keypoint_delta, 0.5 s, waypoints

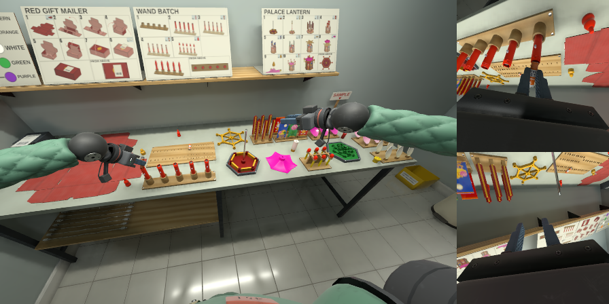R 238 311 549, -57 42 70, -78 0 -63, 36. L -374 466 456, 20 84 51, -93 0 36, 12. Base. Camera 614, 0 66 75, 100 0 0

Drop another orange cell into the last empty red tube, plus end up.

R500499499 L486532467533447550510447559 B500500500
